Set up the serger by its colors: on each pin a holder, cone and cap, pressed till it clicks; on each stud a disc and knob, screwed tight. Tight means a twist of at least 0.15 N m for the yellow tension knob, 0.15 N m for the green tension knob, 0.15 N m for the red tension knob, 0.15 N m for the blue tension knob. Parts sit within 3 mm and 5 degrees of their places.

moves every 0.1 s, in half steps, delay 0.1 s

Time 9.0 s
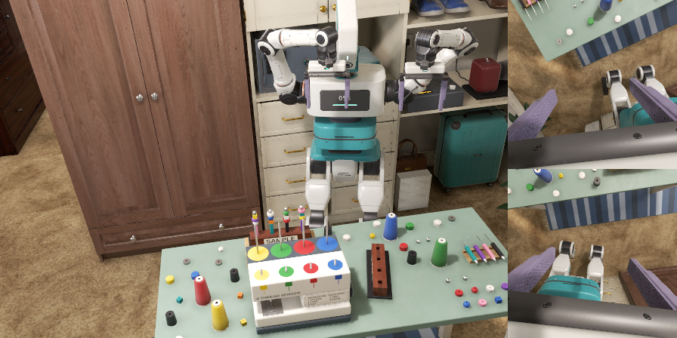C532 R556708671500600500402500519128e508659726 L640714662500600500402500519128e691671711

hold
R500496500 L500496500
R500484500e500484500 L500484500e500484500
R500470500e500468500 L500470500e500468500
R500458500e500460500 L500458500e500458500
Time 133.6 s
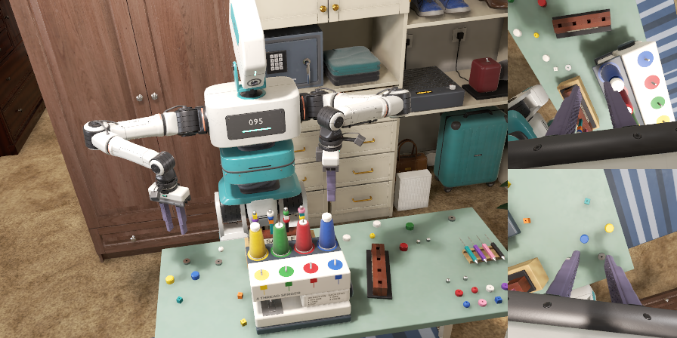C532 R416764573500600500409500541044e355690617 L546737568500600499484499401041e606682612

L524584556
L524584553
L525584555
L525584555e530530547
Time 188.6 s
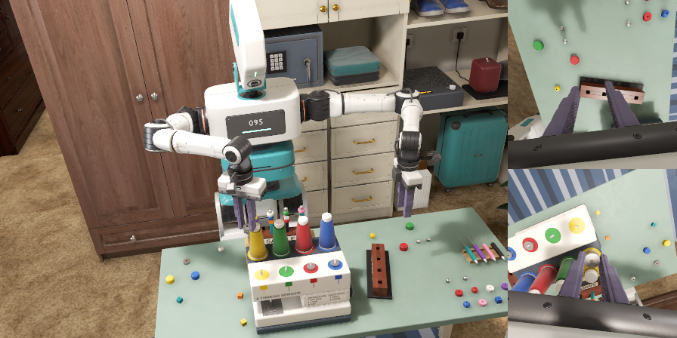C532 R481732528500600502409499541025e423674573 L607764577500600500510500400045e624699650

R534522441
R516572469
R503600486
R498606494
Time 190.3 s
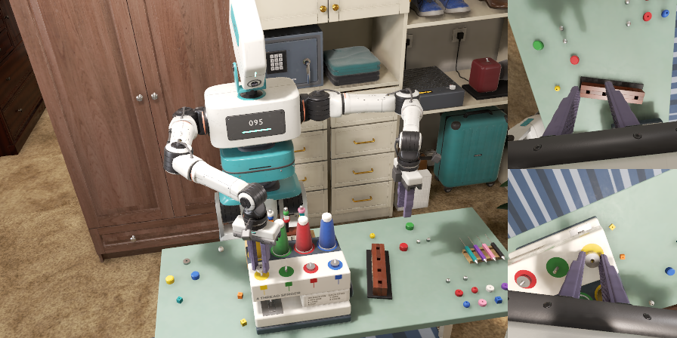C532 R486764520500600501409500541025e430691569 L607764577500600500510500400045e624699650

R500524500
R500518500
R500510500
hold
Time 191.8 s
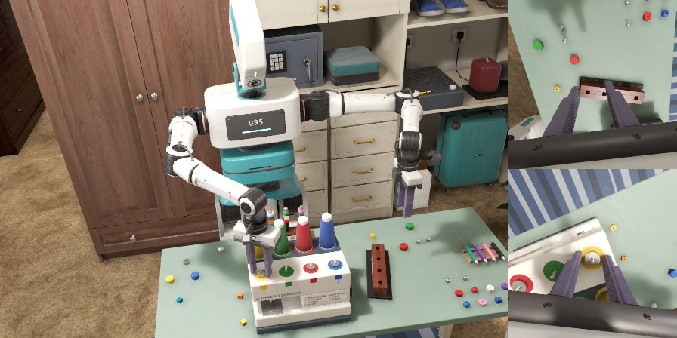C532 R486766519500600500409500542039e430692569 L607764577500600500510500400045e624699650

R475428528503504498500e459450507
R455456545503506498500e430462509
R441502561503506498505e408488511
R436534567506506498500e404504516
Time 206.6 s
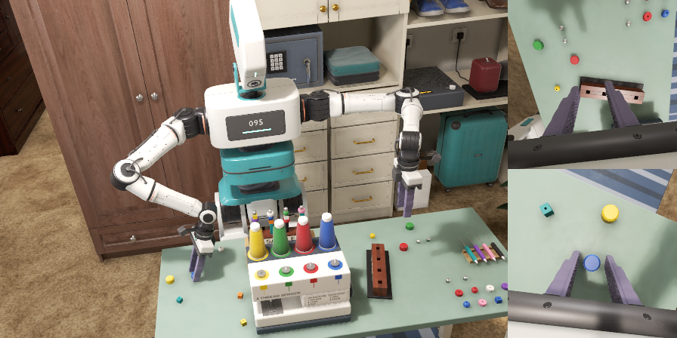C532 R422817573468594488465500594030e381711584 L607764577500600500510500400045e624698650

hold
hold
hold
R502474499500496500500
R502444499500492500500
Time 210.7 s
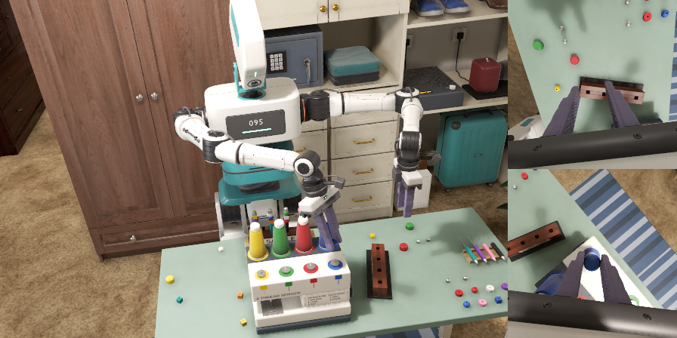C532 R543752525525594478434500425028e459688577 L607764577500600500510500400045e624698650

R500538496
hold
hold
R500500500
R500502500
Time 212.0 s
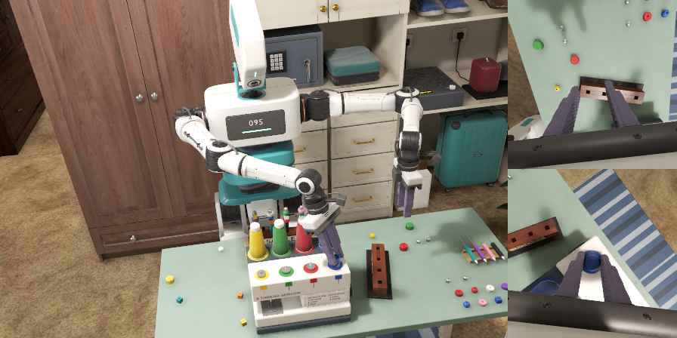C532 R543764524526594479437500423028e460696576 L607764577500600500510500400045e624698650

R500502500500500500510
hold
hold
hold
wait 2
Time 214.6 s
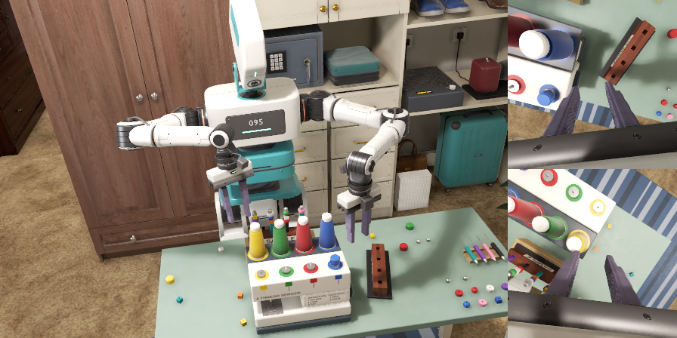C532 R467735548507598484410500455045e388674584 L559756538500600500579500561045e598694600

R392506535509514504500e420516553 L446496459499434498500
R395504536508512502500e424518560 L447498458498432501500
R395504536507512503500 L449500461498434501500
R395506536508514505500 L459512469500446500500
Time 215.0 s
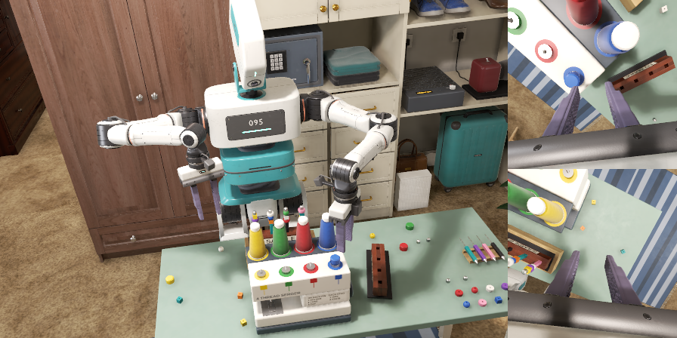C532 R446736555505599488407501463045e374677593 L549756530500600500545500589045e588693594

R395508536508514505500 L472522478500462500500
R396516535507514503500 L485518488498480501500
R398526533507514503500
R404542532507514503500
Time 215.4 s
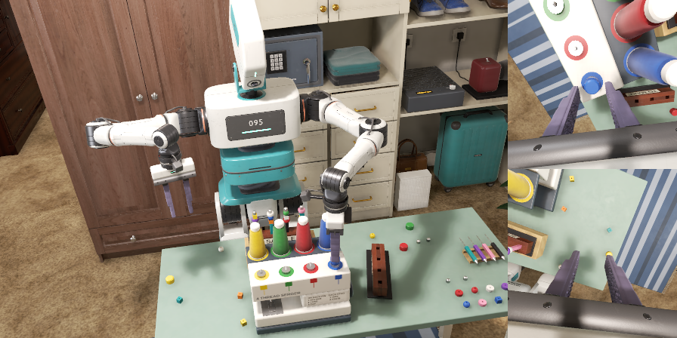C532 R423738562502600492404500473045e360685609 L542759525500600500516500599045e581694589

R414558528507514503500
R431576525507514503500
R450588518507514503500
R471582511506512501500
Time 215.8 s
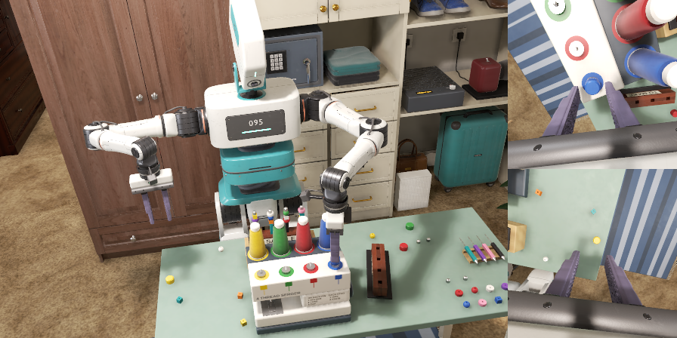C532 R405750569501600497401500484045e352695624 L542759525500600500516500599045e581694589

R487564506503508501500
R497534502501504502500
R500510500
hold
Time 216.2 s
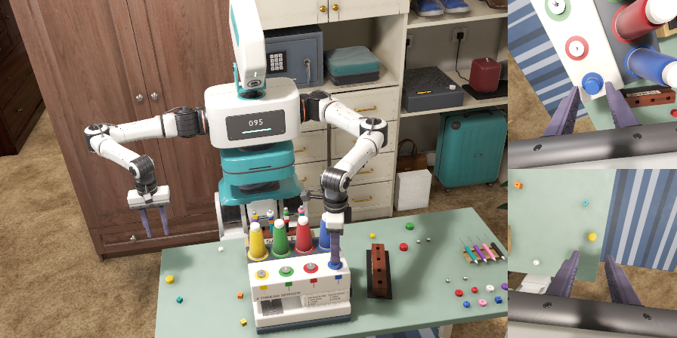C532 R400764570500600500400500490045e351698627 L542759525500600500516500599045e581694589

hold
L500512500
R500500500 L500524500
L500528500
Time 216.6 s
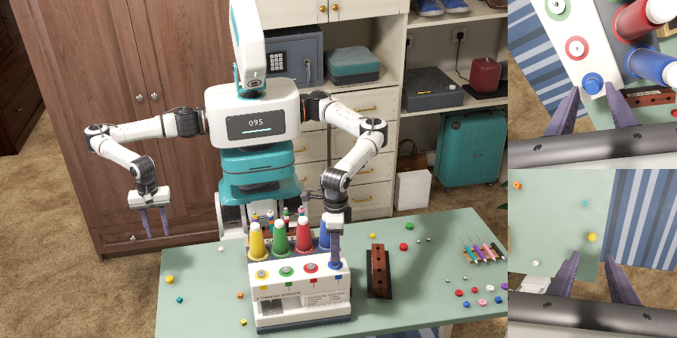C532 R400764570500600500400500490045e351698627 L542760525500600500516500599045e581695589

L500526500
L500516500
hold
hold
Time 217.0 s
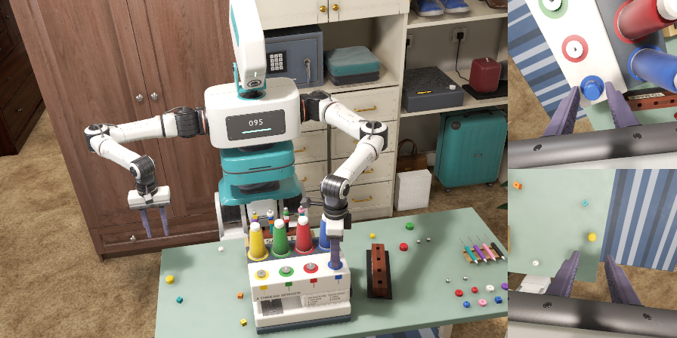C532 R400764570500600500400500490045e351698627 L542765525500600500516500599045e581697589

L500500500500500500474
hold
hold
hold
hold
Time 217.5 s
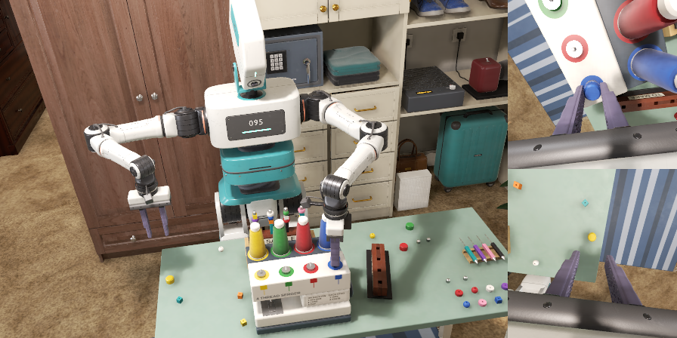C532 R400764570500600500400500490045e351698627 L542765525500600500516500599028e582697589

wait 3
L500500500500524500500
L500500500500552500500
L500500500500578500500
L500500500500598500500
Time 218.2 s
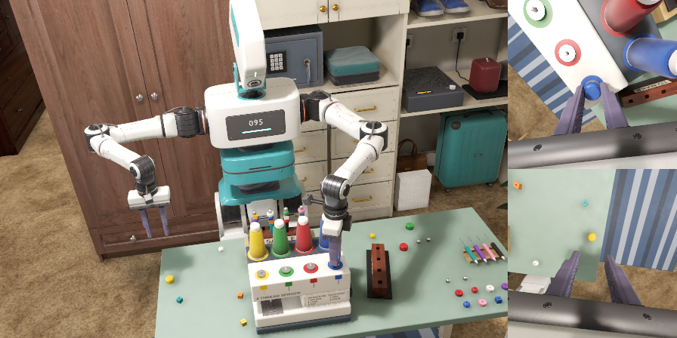C532 R400764570500600500400500490045e351698627 L542765525500600500542500591028e582697589

L499500498499608498500
L499500498499612498500
L500500500500612500500
L500500500500610500500
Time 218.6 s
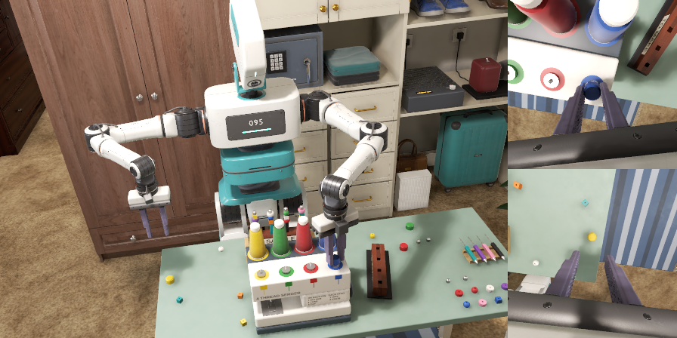C532 R401764570500600500400500490045e351698627 L542765525500600500597500522028e581698589

L500500500500610500500
L500500500500610500500
L500500500500612500500
L500500500500612500500
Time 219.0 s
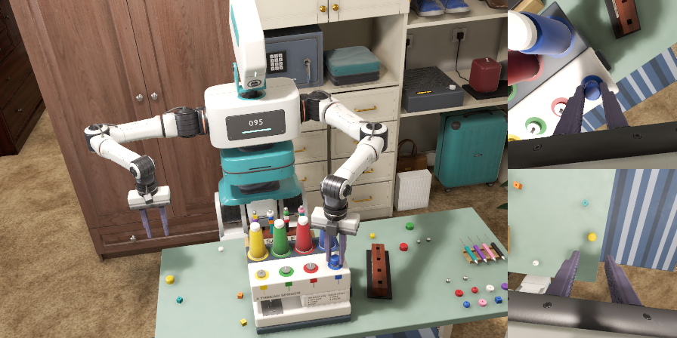C532 R400764570500600500400500490045e351698627 L542765525500600500588500452028e581698589

L500500500500610500500
L500500500500610500500
L500500500500612500500
L500500500500612500500
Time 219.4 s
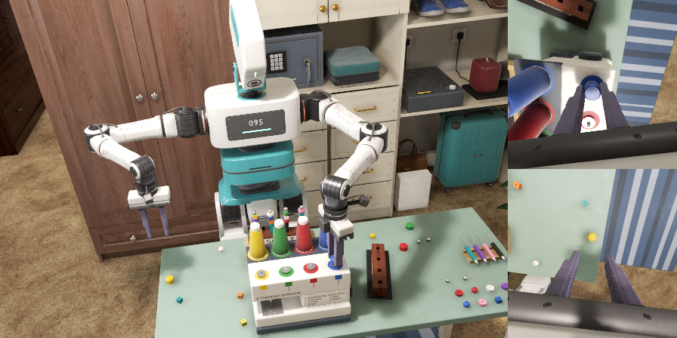C532 R400764570500600500400500490045e351698627 L542765525500600500513500401028e581699589

L500500500500610500500
L500500500500610500500
L500500500500610500500
L500500500500612500500
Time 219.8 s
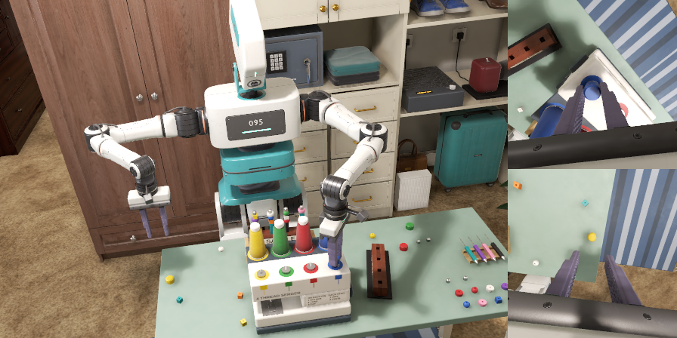C532 R400764570500600500400500490045e351698627 L542765525500600500444500417028e581699589

L500500500500612500500
L500500500500606500500
L500500500500588500500
L500500500500560500510
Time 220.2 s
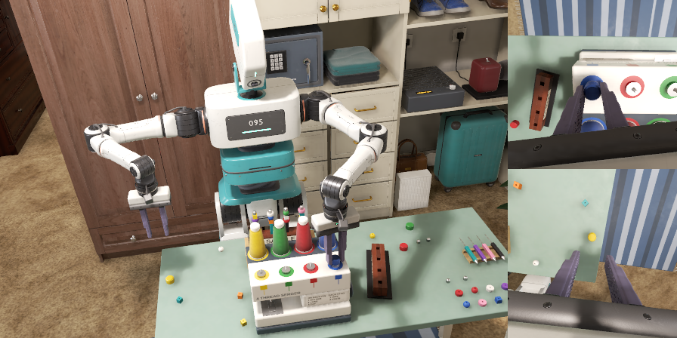C532 R400764570500600500400500490045e351698627 L542765525500600501401500483028e581699589

L500500500500500500500
L500500500500440500500
L500500500500406500500e501494502
L500500500500394500500
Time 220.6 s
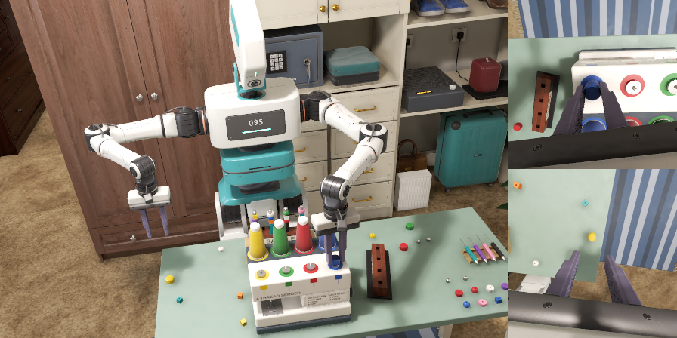C532 R400764570500600500400500490045e351698627 L542765525500600501408500460028e581699589

L500500500500390500500
L501500497500388500500
L502500499500388500500
L500500500500390500500
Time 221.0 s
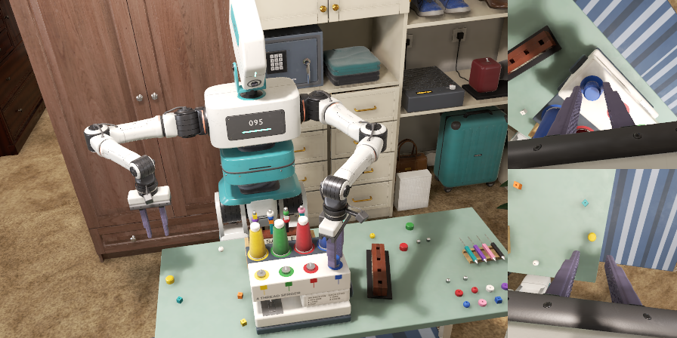C532 R400764570500600500400500490045e351698627 L542765525500600501468500405038e581698589

L500500500500390500500
L500500500500388500500
L500500500500388500500
L500500500500390500500
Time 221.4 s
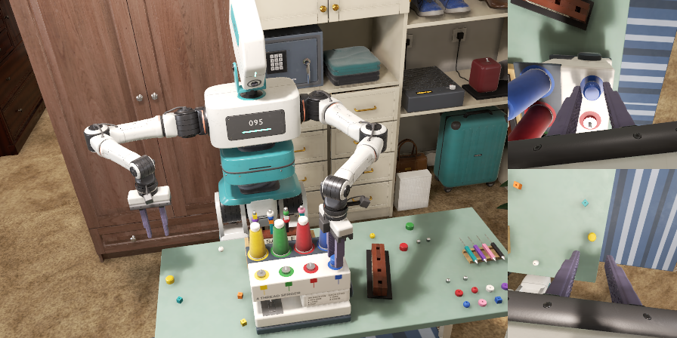C532 R400764570500600500400500490045e351698627 L542765525500600500549501413038e581699589

L500500500499390498500
L500500500499390498500
L500500500500390500500
L500500500498388501500e504492502
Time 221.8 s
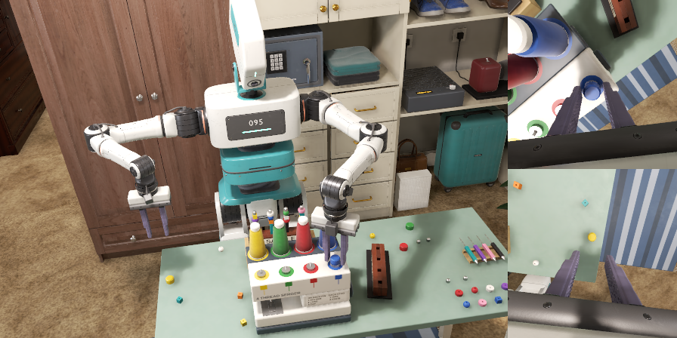C532 R400764570500600500400500490045e351698627 L542765525500600500594500467038e581699589

L500500500500388500500
L500498500500390500500
L500500500500390500500
L500500500500390500500
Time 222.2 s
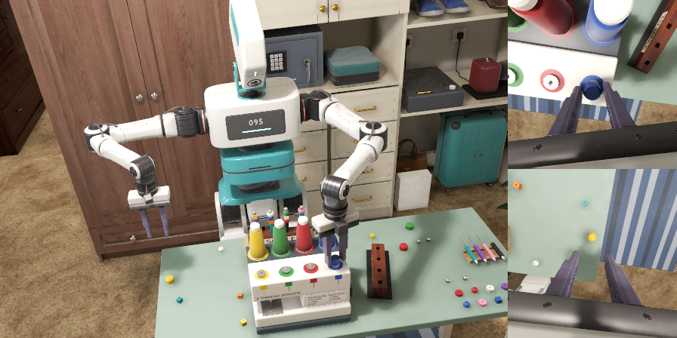C532 R400764570500600500400500490045e351697627 L542765525500600500588500548038e581698589

L500500500500390500500
L500500500500390500500
L500500500500398500500
L500500500500418500482
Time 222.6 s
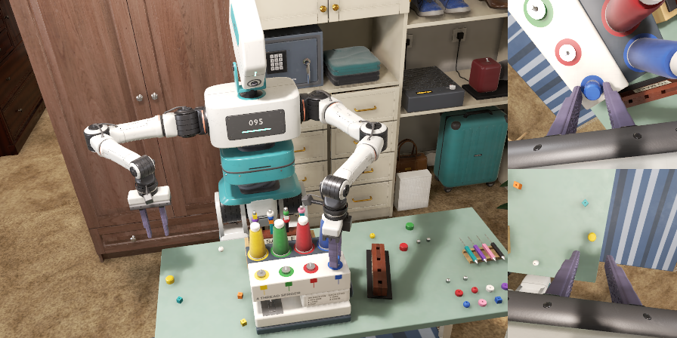C532 R400764570500600500400500490045e351697627 L542765525500600500525500597038e581698589

L500500500500484500500
L500500500500554500500
L500500500500594500500
L500500500500606500500
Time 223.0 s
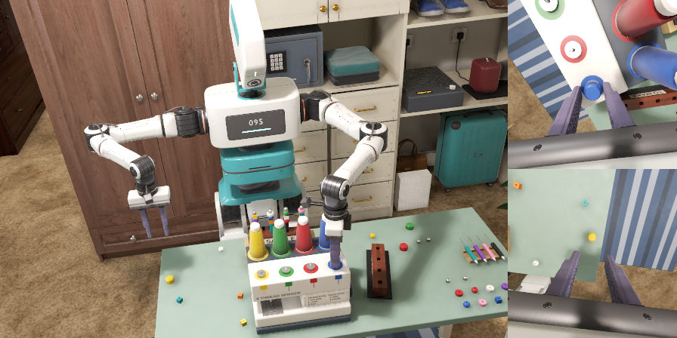C532 R400764570500600500400500490045e351697627 L542765525500600500539500592028e581698589

L499500498500610500500
L500500500500610500500
L500500500500610500500
L500500500500610500490
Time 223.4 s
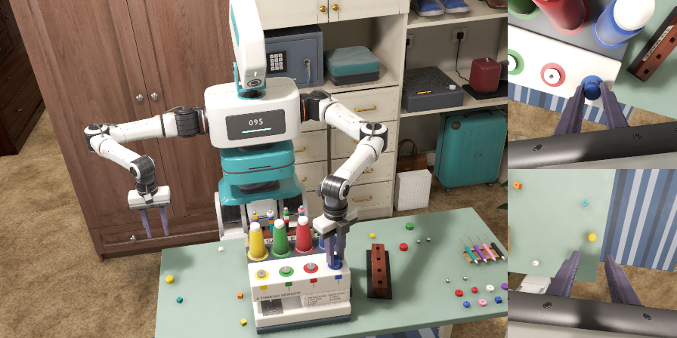C532 R400764570500600500400500490045e351697627 L542765525500600500590500544028e581698589

L500500500500612500500
L500500500500612500500
L500500500500610500500
L500500500500610500500
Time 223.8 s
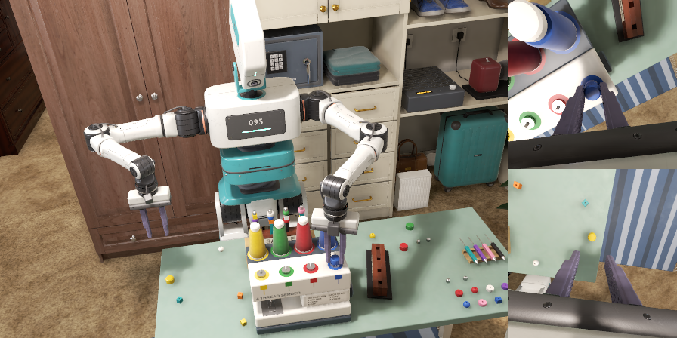C532 R400764570500600500400500490045e351697627 L542765525500600500593500462028e581698589

L500500500500612500500
L500500500500612500500
L500500500500610500500
L500500500500610500500
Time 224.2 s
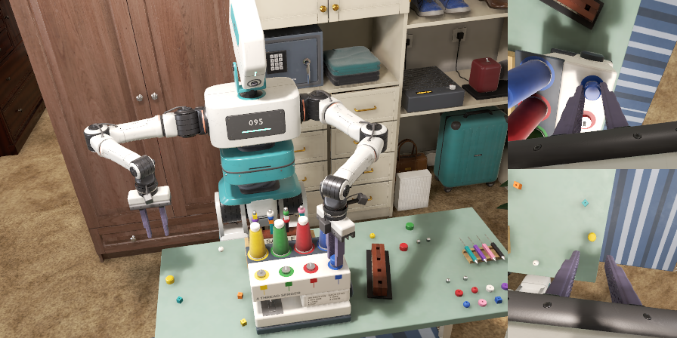C532 R400764570500600500400500490045e351697627 L542765525500600500534500406028e581699589

L500500500500610500500
L500500500500612500500
L500500500500612500500
L500500500500610500500
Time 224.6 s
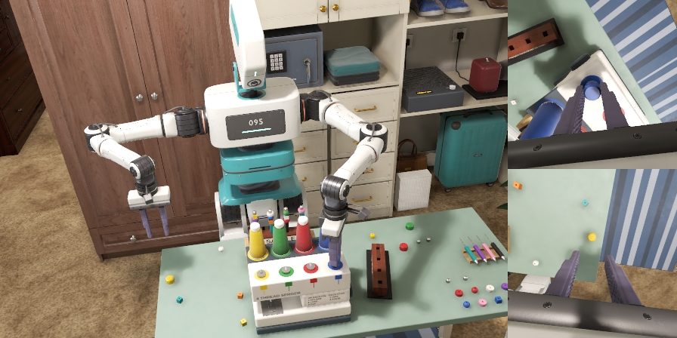C532 R400764570500600500400500490045e351697627 L542765525500600500444500417028e581699589

L500500500500610500500
L500500500500610500500
L500500500500602500500
L500500500500588500500
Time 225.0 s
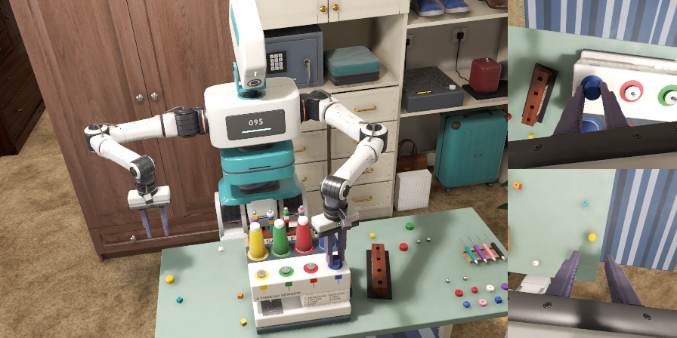C532 R400764570500600500400500490045e351697627 L542765525500600500404500474028e581699589

L500500500500552500500
L500500500500518500500
hold
hold
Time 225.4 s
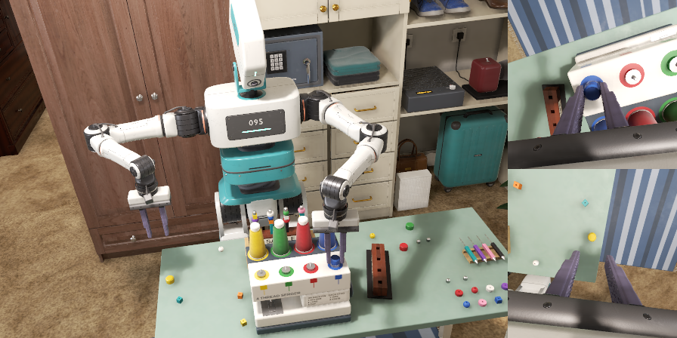C532 R400764570500600500400500490045e351697627 L542765525500600500400500506028e581699589

L500500500500462500510
L500500500500424500500
L500500500500404500500e498492501
L500500500500394500500
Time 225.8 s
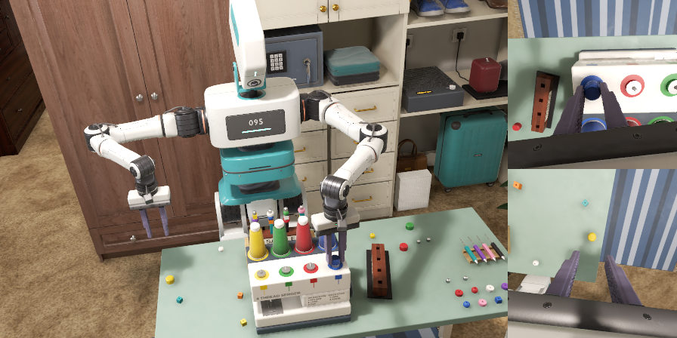C532 R400764570500600500400500490045e351697627 L542765525500600500405500469028e581699589

L499498498500390500500
L499498498500390500500
L500500500500390500500
L500500500500388500500
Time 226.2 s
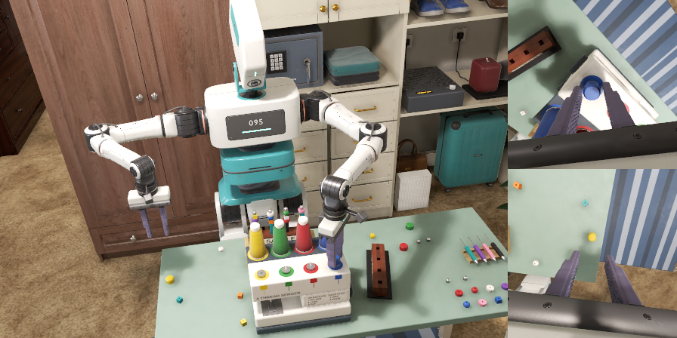C532 R400764570500600500400500490045e351698627 L542765525500600500458500409038e581698589

L500500500500388500500
L500500500500390500500
L500500500500390500500
L500500500498390501500
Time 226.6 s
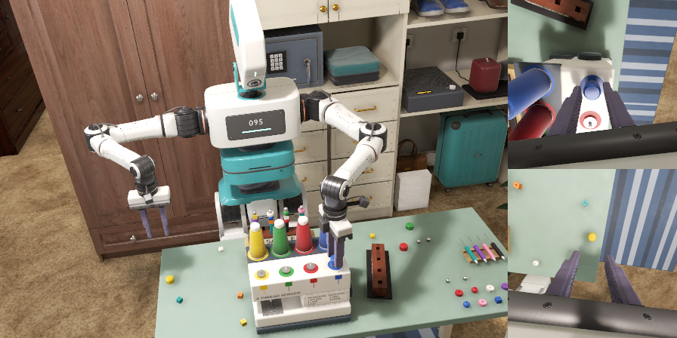C532 R400764570500600500400500490045e351698627 L542765525500600501548501412038e581698589

L500500500498388501500
L500500500500388500500
L502500499500390500500
L500502500500390500500
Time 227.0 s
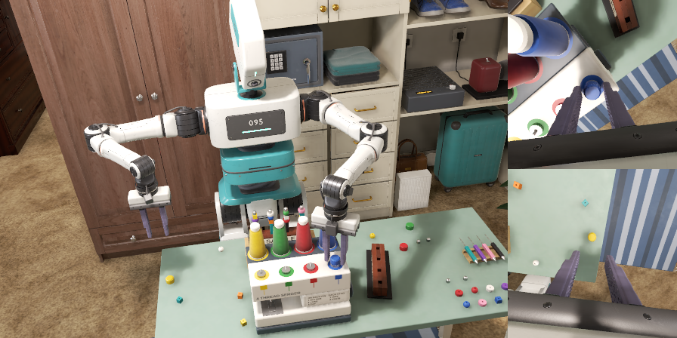C532 R400764570500600500400500490045e351698627 L542765525500600500597500477038e581698589

L500500500500390500500
L500500500500390500500
Re502500499 L500500500500388500500e500492500
L500500500500388500500
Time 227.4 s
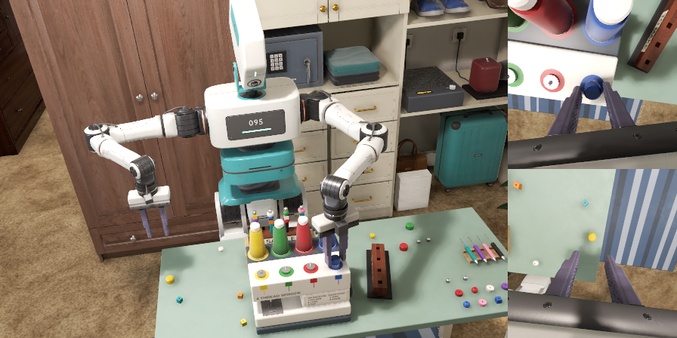C532 R400764570500600500400500490045e351698627 L542765525500600500588500548038e581699589

L500498500500390500500
L500500500500392500500
L500500500500398500500
L500500500500418500482
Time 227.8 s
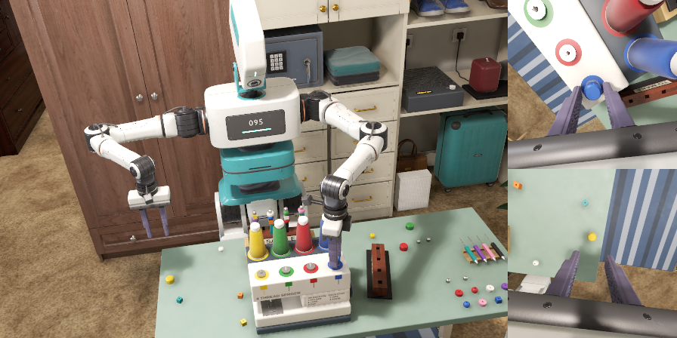C532 R400764570500600500400500490045e351698627 L542765525500600500516500599038e581698589

L500500500500484500500
L500500500500554500500
L501500502500594500500
L500500500500606500500
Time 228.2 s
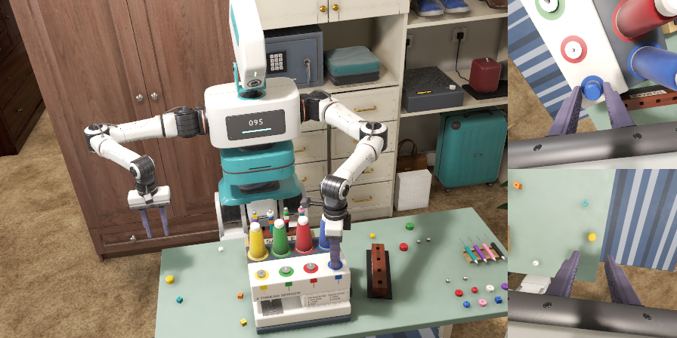C532 R400764570500600500400500490045e351698627 L542765525500600500529500596035e581698589

L501500497500610500500
L501500497500610500500
L502500499500610500500
L501500497500610500500
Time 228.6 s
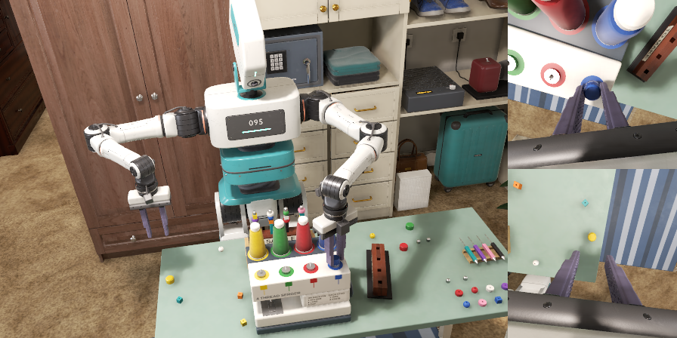C532 R400764570500600500400500490045e351698627 L542765525500600500590500544028e581698589

L499500498500612500500
L499500498500612500500
L499500498500610500500
L499500498498610501500
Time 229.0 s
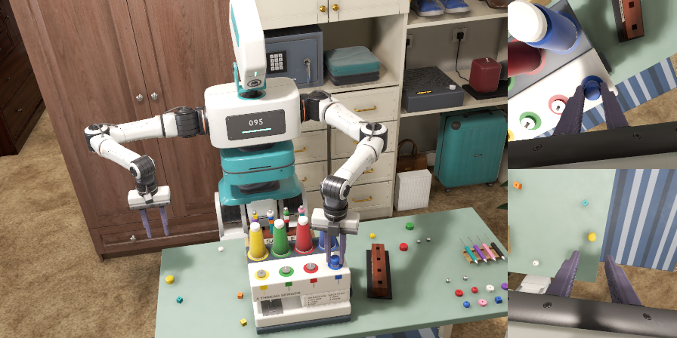C532 R401764570500600500400500490045e351698627 L542765525500600500593500462028e581698589

L499500498498612501500
L499500498500612500500
L499500498500610500500
L499500498500610500500
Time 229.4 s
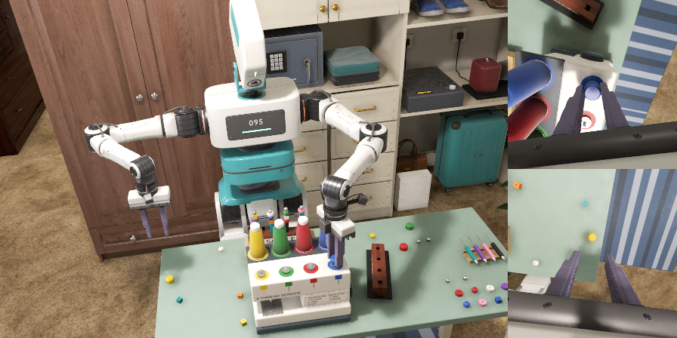C532 R400764570500600500400500490045e351698627 L542765525500600501534501406028e581699589

L499500498500612500500
L499500498500612500500
L500500500500610500500
L500500500500610500500
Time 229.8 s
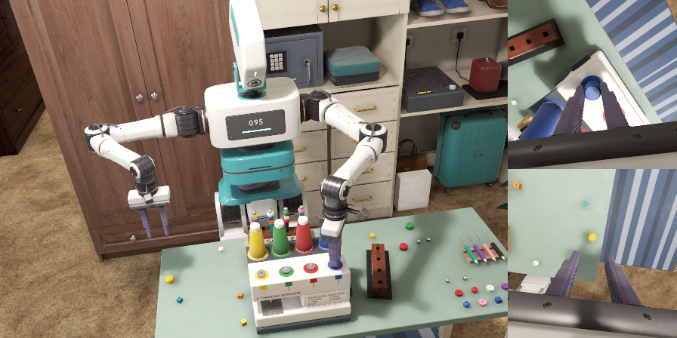C532 R400764570500600500400500490045e351698627 L542765525500600500445500417028e581699589

L500500500500610500500
L500500500500610500500
L500500500500602500500
L500500500500582500510
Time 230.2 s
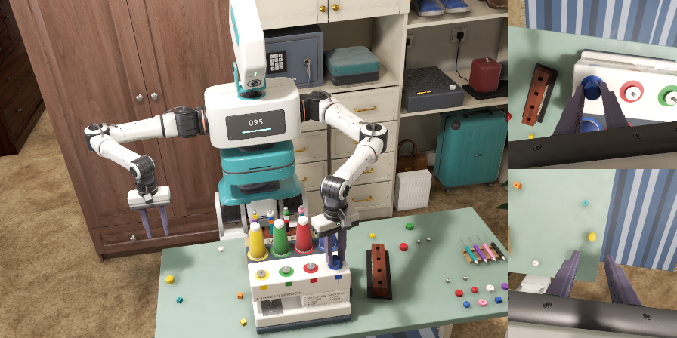C532 R400764570500600500400500490045e351698627 L542765525500600500404500474028e581699589

L500500500500516500500
L500500500500446500500
Re502500499 L500500500500408500500e500492500
L500500500500394500500
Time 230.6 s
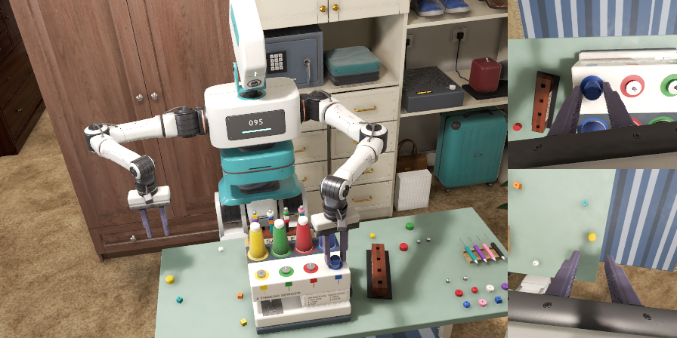C532 R400764570500600500400500490045e351698627 L542765525500600500405500470038e581699589

L500500500500390500500
L500500500500388500500
L500500500498388501500
L500500500498390501500
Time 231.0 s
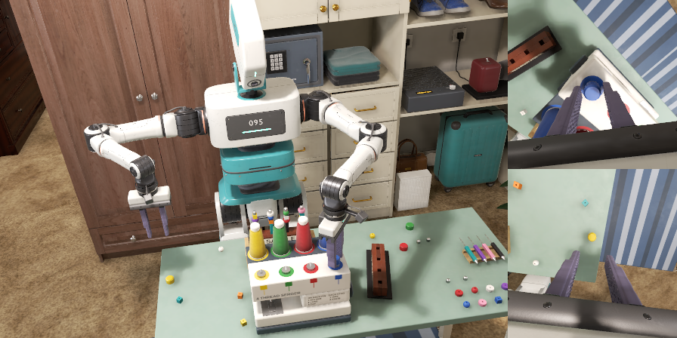C532 R400764570500600500400500490045e351698627 L542765525500600500458500409038e581698589

L500500500500390500500
L500500500501390502500
L500500500500390500500
L500500500500388500500
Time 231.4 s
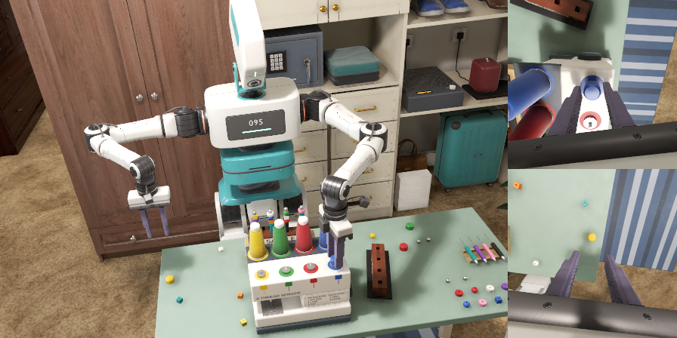C532 R400764570500600500400500490045e351698627 L542765525500600500548500412038e581698589

L500500500500388500500
L500500500500390500500
L500500500500390500500
L500500500500390500500
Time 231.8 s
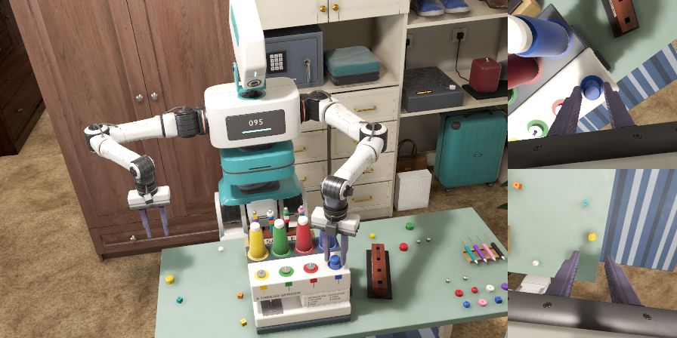C532 R400764570500600500400500490045e351698627 L542765525500600500594500467038e581699589

L500500500500390500500
L500500500500388500500
L500500500500388500500e501490502
L500500500500390500500
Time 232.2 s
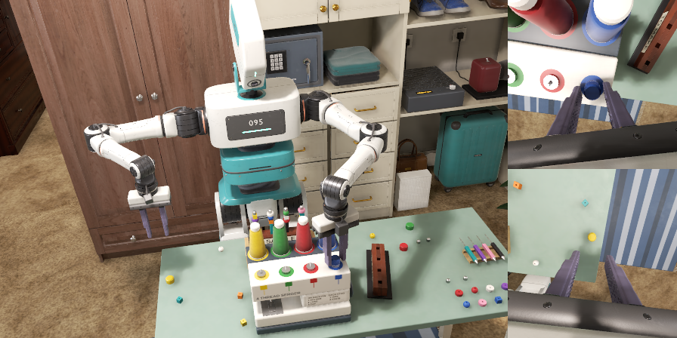C532 R400764570500600500400500490045e351698627 L542765525500600500588500548038e581699589

L500500500499390498500
L500500500500390500482
L500500500500398500500
L500500500500412500500
